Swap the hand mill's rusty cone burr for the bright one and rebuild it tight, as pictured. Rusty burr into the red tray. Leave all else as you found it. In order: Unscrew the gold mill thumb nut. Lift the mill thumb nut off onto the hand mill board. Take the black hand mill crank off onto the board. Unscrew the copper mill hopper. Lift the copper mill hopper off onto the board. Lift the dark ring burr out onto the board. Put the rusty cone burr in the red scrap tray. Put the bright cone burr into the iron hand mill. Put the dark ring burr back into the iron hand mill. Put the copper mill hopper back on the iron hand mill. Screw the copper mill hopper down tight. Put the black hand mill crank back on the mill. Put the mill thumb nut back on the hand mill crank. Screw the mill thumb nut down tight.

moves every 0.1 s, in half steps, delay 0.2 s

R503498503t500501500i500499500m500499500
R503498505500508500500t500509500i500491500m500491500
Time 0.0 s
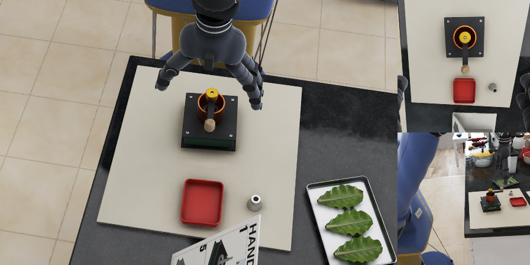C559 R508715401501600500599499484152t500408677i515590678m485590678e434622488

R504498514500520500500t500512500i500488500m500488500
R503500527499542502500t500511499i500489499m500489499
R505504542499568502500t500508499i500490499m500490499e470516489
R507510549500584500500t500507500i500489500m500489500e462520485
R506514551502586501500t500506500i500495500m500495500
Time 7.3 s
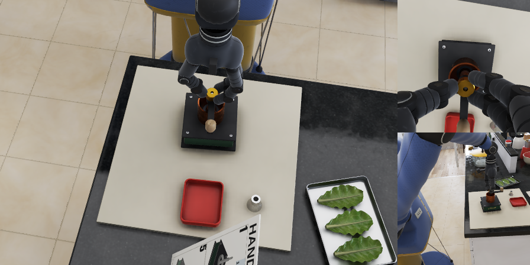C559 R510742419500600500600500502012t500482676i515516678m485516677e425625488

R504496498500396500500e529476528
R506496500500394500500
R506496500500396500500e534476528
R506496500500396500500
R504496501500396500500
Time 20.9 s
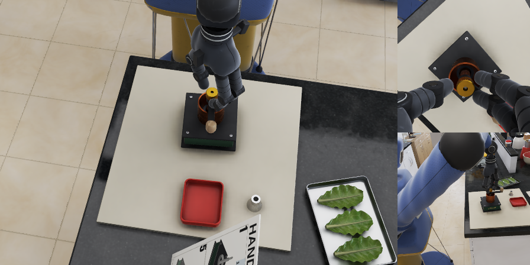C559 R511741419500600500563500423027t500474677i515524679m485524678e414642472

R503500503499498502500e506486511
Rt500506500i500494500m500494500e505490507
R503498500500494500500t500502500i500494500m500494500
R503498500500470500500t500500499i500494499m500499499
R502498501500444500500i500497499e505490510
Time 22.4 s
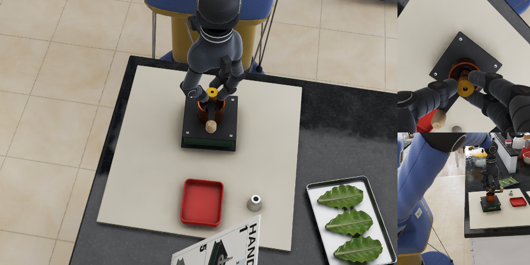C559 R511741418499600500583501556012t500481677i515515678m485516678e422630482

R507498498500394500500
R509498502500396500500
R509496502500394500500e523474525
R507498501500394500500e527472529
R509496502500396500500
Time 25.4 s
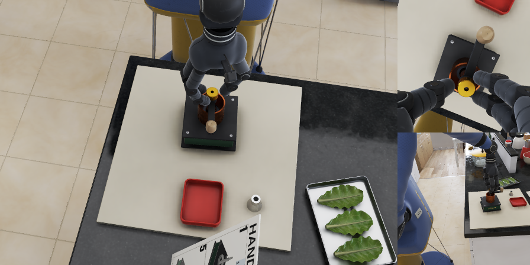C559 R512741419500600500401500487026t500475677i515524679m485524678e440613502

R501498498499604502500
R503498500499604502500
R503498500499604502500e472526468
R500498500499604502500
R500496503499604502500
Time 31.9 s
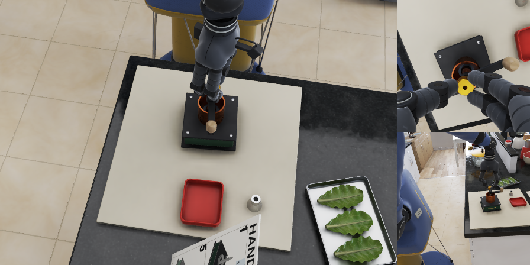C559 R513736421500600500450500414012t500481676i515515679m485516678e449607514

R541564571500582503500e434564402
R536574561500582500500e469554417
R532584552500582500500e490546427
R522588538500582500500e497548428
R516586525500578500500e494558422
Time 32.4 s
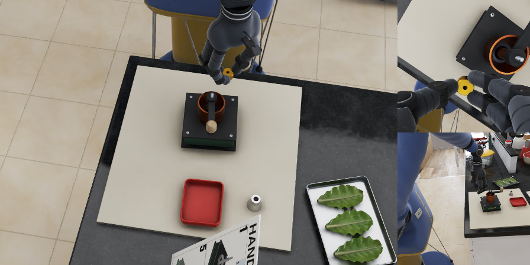C559 R522748437500600499406500465012t500481676i515515679m485516678e432619494

R509570514500570500500e487562424
R503552508500552500500e489548445
R502534504498526499500e495526469
R503522503e500514484
R503512503500500500500
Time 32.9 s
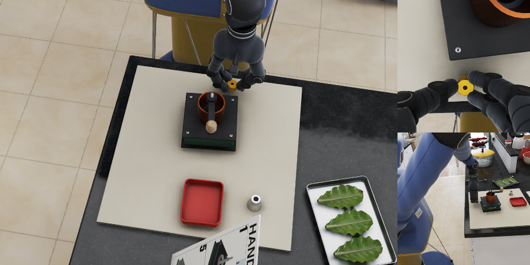C559 R525768443499600500404499529012t500481676i515515679m485516678e431632476

R502508501
R502502501
R502500501
hold
hold
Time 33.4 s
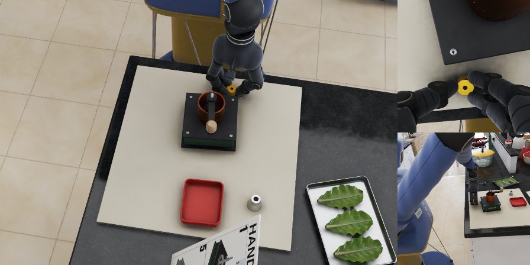C559 R525772443500600500405500532012t500481676i515515679m485516678e431634474

Rt500506498i500492497m500494498
Rt500501500i500499500m500499500
R503496503500502500500t500499500i500501500m500501500
R503494503t500498500i500503500m500503500
R502482501t500497500i500504500m500504500
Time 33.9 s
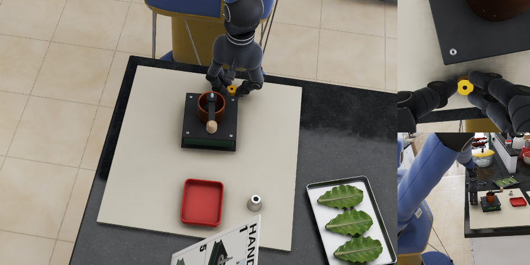C559 R525772443500600500405500532013t500480677i515515679m485516678e431634474

R503464500t500494500i500509500m500507500
R500436494500502500500t500494500i500509500m500508500
R493414486500506500500t500496500m500506500e484466545
R487404470500512500500m500503500
R479404455500514500500i500500499
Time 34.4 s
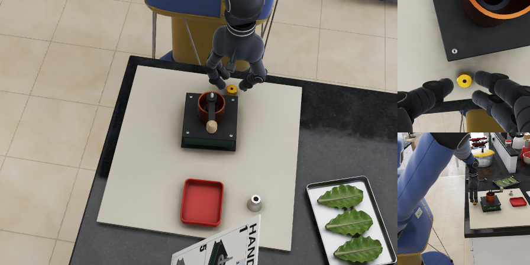C559 R525763442500600500406500534028t500473677i515525679m485524678e429631478

R471412440500516500500
R467422431500516503500
R469438433500516503500e510484519
R472454438499514502500e511490512
R476472452499512502500e506496502
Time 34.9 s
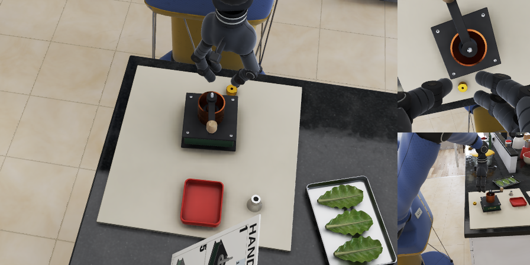C559 R517740428500600500411500546030t500473677i515525678m485526678e425624488

R482488466499510502500
R493496483499506502500
hold
R503498503
hold
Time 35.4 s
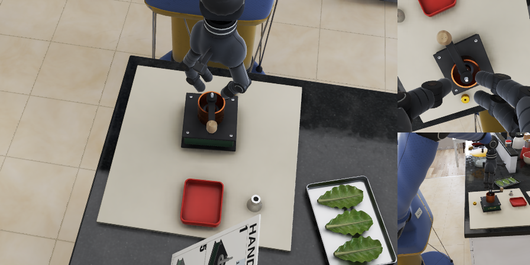C559 R512735418500600500416500554030t500473677i515525678m485526678e426623489

R502500501t500505499i500496500m500495499
R502512501500494500500t500506499
R502526501500490500500t500506500i500495500m500495500
R502534501t500505500i500495500m500496500
R502532501t500504500i500495500m500496500
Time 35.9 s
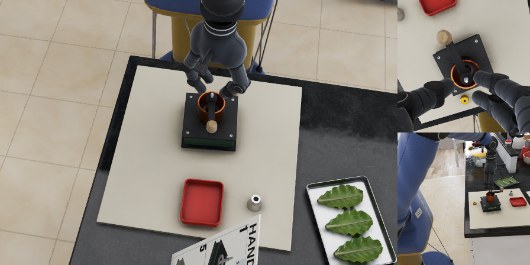C559 R512737418500600500414500551023t500477676i515522678m485522678e426623489

R500524503t500505500i500495500m500495500
R500516503t500505500i500495500m500496500
R503508503t500505500i500495500m500496500
Rt500502499i500499499m500499499
Rt500508497i500495498m500494498
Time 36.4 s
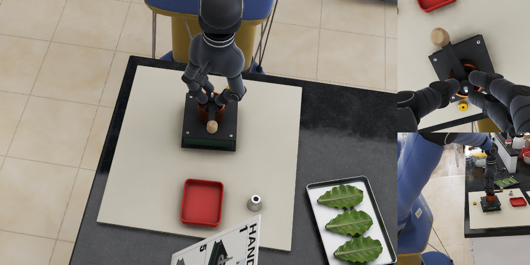C559 R512744418500600500413500550011t500483677i515516678m485517678e425626485

Rt500513494i500491496m500490496
Rt500515493i500489496m500489496
Ri500488496m500489496
Ri500489496
hold
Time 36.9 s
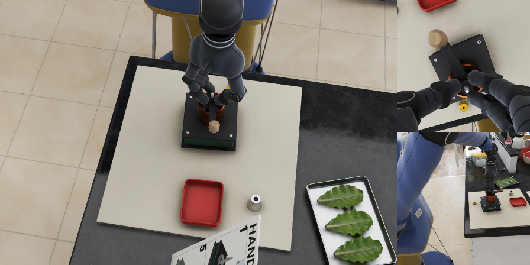C559 R512744418500600500413500550008t500485676i515515677m485516677e425627485

R502492501
R503466503
R502434504500502500500e509474532
R499406507500514500500t500511496i500491497m500491497e510466546
R495396514500528500500t500509497i500493498m500493498
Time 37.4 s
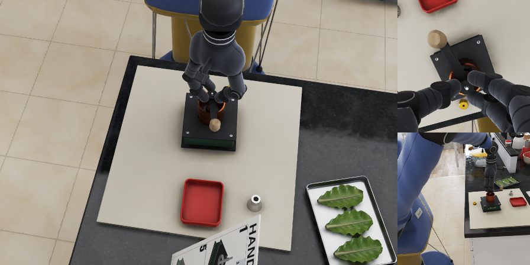C559 R512740418500600500414500550007t500485676i515514677m485515677e425626486

R485402526500544500500t500503499i500497499m500497499
R473418540499556502500t500504499i500496499m500496499
R471456541500548503500t500497504i500501503m500501503
R483488525502526501500i500501503
Rt500498503i500499502m500500502
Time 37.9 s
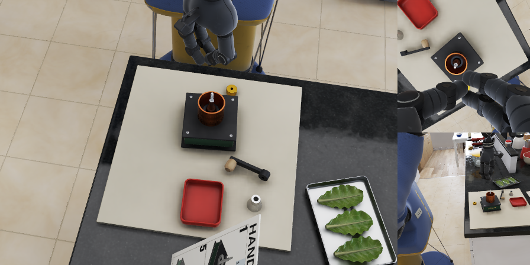C559 R507716424500600499436501577000t500494673i515507675m485508675e422618499

Ri500499500m500499500
Rt500507497i500494498m500494498
Rt500513494i500490496m500490496
Rt500514493i500489495m500489495
R502492501t500508496i500494497m500494497
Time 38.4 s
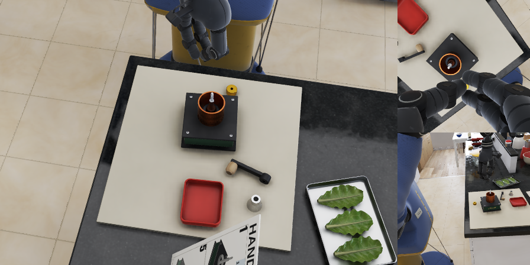C559 R506716426500600500441500581000t500493676i515507678m485507677e420618500

R503482500t500494499i500506499m500506499
R512488484500492500500t500482501i500517500m500516501
R524504457500482500500t500480502i500518501m500518502
R535536430500472500500m500514502
R541562411500464500500t500493501i500507501
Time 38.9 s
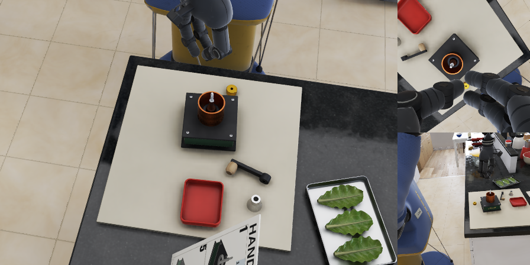C559 R507715423500600500438500578007t500485675i515514677m485514677e422617501

R541582408500458500500
R538590414499456502500e561538428
R536598423497458500500e555542431
R534602431496458499500
R526608443497456497500
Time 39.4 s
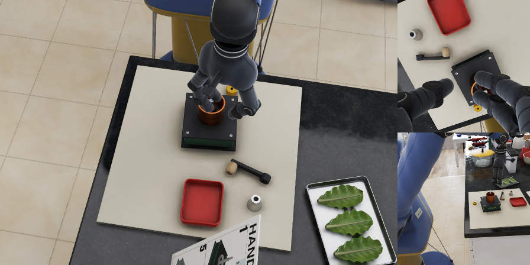C559 R517734401499600501415499552027t500474677i515524678m485524678e438624484

R520606456498456499500
R513590474498462499500
R509564489496470499500
R503536500496482499500
R502514504498492499500
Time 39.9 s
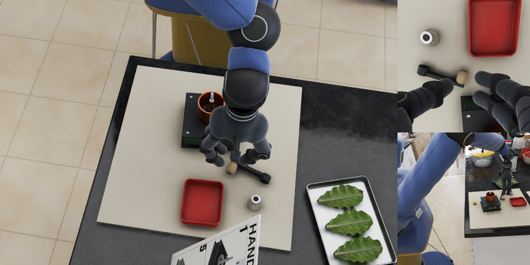C559 R522760388499600501402499518028t500474677i515524678m485524678e448636469

hold
hold
R503500500
R503502500
R501504498
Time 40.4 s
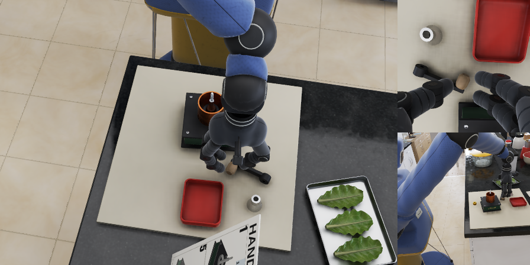C559 R522763389500600500401500512028t500474677i515524678m485524678e448638467

R503508500
R502522501
R503534503
R502532501
R502522501
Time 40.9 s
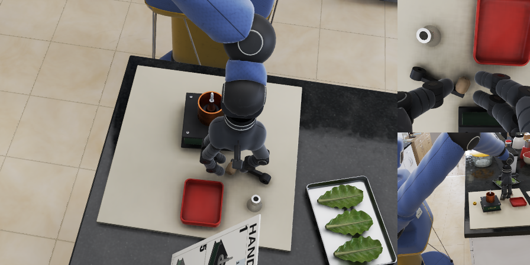C559 R522767388500600500401500513028t500474677i515524678m485524678e448639466

R502510501
R503502503
hold
hold
hold
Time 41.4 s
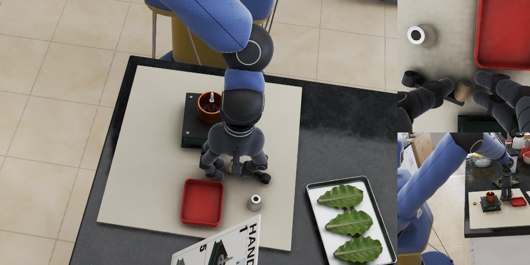C559 R522772388500600500401500512028t500474677i515524678m485524678e447642463

hold
hold
R502500501
R502502501
R502502501
R503502503
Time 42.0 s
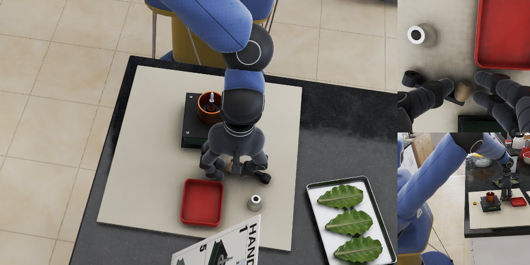C559 R522772388500600500401500513028t500474677i515524678m485524678e447642463

R503502503
hold
R502498501
Rt500499500
hold
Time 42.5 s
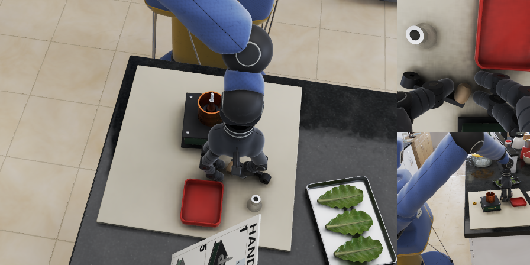C559 R522773388500600500401500513027t500474676i515524678m485524678e447642463

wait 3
Rt500504500i500495500m500495500
R503496503
Rt500505500m500495500
Rt500504500i500495500m500495500
Rt500504500i500495500m500495500
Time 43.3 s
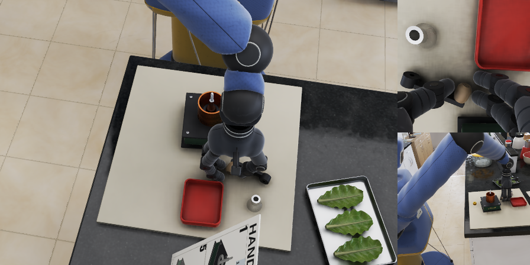C559 R522773388500600500401500513022t500477676i515521678m485521678e447642463

Rt500504500i500495500m500494500
Rt500499500i500495500m500500499
Rt500499500i500495500m500500499
Ri500495500
Ri500495500
